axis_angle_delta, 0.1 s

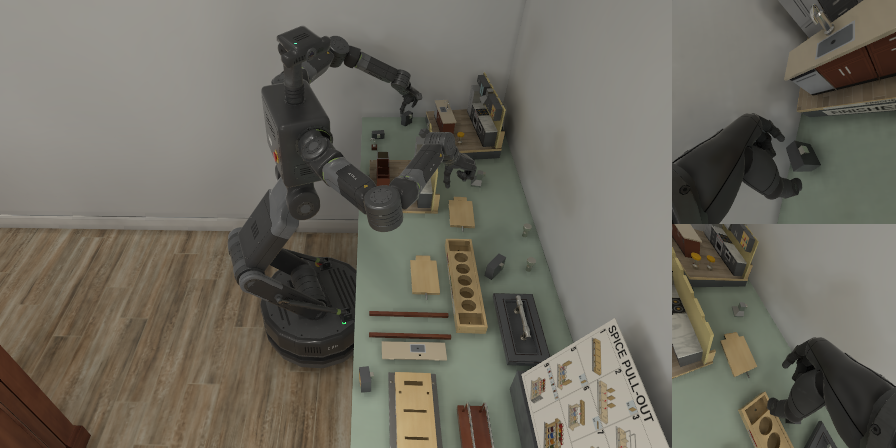R 440 -333 1071, 0 0 -100, 98 18 0, 34, tips 15 13 124, 15 80 125, 6 44 74, -10 40 66, -22 39 60. L 609 409 892, -11 22 -97, -90 -43 1, 42, tips 15 -8 124, 15 -86 125, 6 -43 74, -10 -40 66, -22 -39 60. Base. Camera -299 -1438 2124, 20 69 -69, 95 -31 -3

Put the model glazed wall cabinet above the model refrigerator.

right position: 0.0 0.0 0.0; thumb: 0.0 -0.1 0.0; index: 0.0 0.0 0.0; middle: 0.0 0.0 -0.1; ring: 0.0 0.0 0.0; little: 0.0 0.0 0.0
left position: 0.5 1.5 -1.0; rotation: 0.35 -0.07 -0.94 2.1; gripper: 4.2; thumb: 0.0 0.0 0.0; index: 0.0 0.0 0.0; middle: 0.0 0.0 0.0; ring: 0.0 0.0 0.0; little: 0.0 0.0 0.0
base: 0.0 0.0 0.0
